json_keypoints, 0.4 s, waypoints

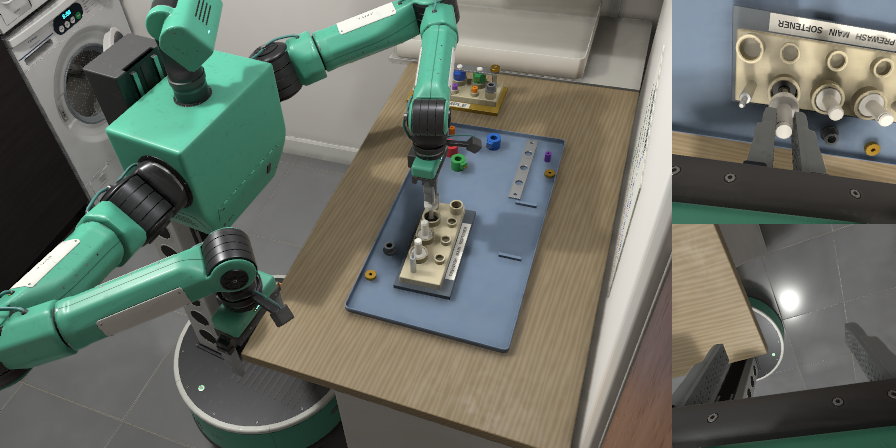R 440 -372 246, 0 0 -100, 0 -100 0, 110. L 506 169 128, 0 0 -100, 14 -99 0, 15. Base. Camera 956 -796 1161, -42 56 -72, 86 49 -12
{"right": {"points": [440.2, -372.5, 365.7, 439.9, -307.3, 245.8, 440.0, -437.3, 245.6]}, "left": {"points": [505.9, 168.4, 247.9, 508.4, 151.4, 127.9, 503.7, 186.0, 128.0]}, "base": [0.0, 0.0, 0.000]}

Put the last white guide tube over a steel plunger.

{"right": {"points": [440.2, -372.7, 365.5, 440.0, -307.6, 245.6, 440.1, -437.6, 245.5]}, "left": {"points": [505.2, 167.7, 236.0, 507.3, 158.5, 116.0, 504.4, 178.3, 116.1]}, "base": [0.0, 0.1, 0.000]}
